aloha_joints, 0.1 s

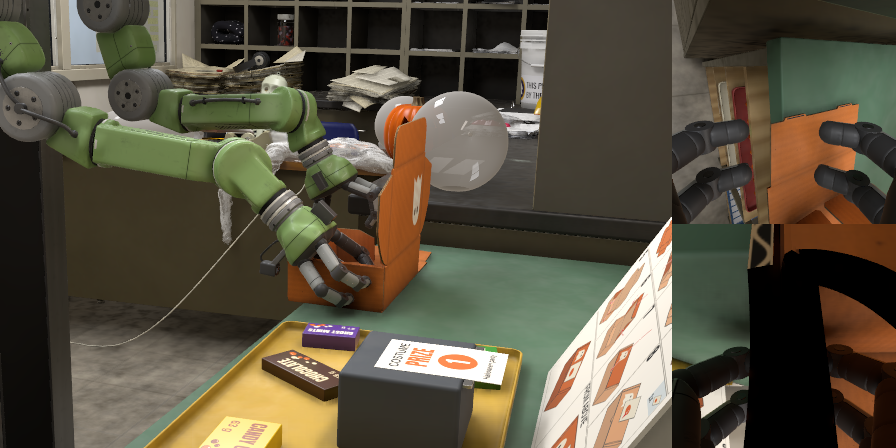R joints -11 -11 31 63 -4 -40 -61, 620 -128 24, 76 0 -65, -1 100 0, 5, tips 18 -8 129, 18 13 125, -18 12 129, -18 -9 129. L joints -1 -23 30 87 16 -73 -159, 512 207 29, 53 6 -85, 85 -5 53, 48, tips 19 32 131, 18 -32 131, -18 -32 130, -18 31 131. Torso joints 768. Base. Camera 935 -1198 369, -31 93 -22, 95 32 3
[-0.018, -0.395, 0.520, 1.516, 0.277, -1.276, -2.781, 0.38, 0.019, 0.032, 0.131, 0.018, -0.032, 0.131, -0.018, -0.032, 0.130, -0.018, 0.031, 0.131, -0.193, -0.190, 0.536, 1.094, -0.069, -0.703, -1.061, 0.04, 0.018, -0.008, 0.129, 0.018, 0.013, 0.125, -0.018, 0.012, 0.129, -0.018, -0.009, 0.129, 0.768, 0.000, 0.000, 0.000]

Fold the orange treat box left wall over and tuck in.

[-0.018, -0.391, 0.520, 1.512, 0.281, -1.278, -2.781, 0.38, 0.019, 0.032, 0.131, 0.018, -0.032, 0.130, -0.018, -0.032, 0.130, -0.018, 0.031, 0.130, -0.196, -0.186, 0.503, 1.087, -0.137, -0.631, -1.027, 0.00, 0.018, 0.001, 0.122, 0.018, 0.010, 0.123, -0.018, -0.006, 0.117, -0.018, 0.007, 0.117, 0.767, 0.000, 0.000, 0.000]
